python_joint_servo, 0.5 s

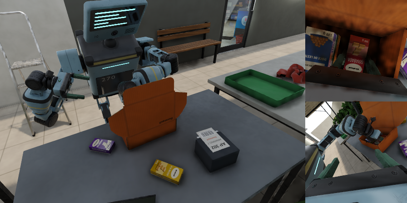R joints 52 38 24 140 -73 85 10, 379 -217 208, 33 90 -28, 83 -42 -37, 110. L joints 127 4 -96 80 -108 80 78, 597 -47 22, 38 -1 -93, -2 -100 0, 54. Torso joints 294. Base. Camera 1186 -231 572, -76 35 -54, 45 89 -6
right.servo_j([0.901, 0.656, 0.420, 2.441, -1.267, 1.487, 0.171])
right.gripper.move(0.110)
left.servo_j([2.212, 0.067, -1.672, 1.400, -1.890, 1.389, 1.360])
left.gripper.move(0.054)
torso.move(0.294)
base.move(0.000, 0.000, 0.000)

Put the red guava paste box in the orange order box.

right.gripper.move(0.076)
left.servo_j([2.211, 0.065, -1.672, 1.399, -1.890, 1.391, 1.368])
left.gripper.move(0.076)
